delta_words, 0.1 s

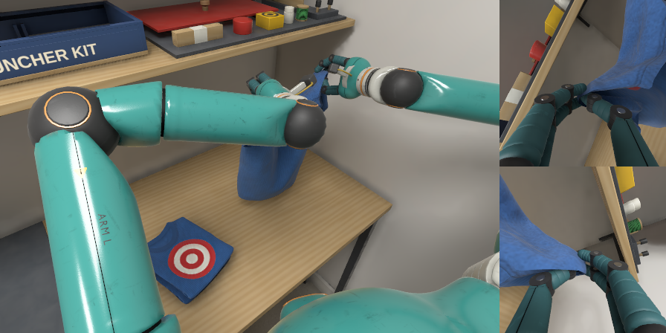R 193 303 732, -42 24 87, 25 -89 37, 0, tips 0 -8 146, 12 1 146, -12 0 146. L 33 298 609, -23 23 94, 53 84 -8, 0, tips 0 3 145, 12 -2 145, -12 -5 147. Base. Camera 738, 2 65 76, 100 -3 0

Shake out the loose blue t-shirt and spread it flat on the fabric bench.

R right 0 open 1t500531479i500475484m500476485 L right 0t500469478i500522487m500524486 B500500500
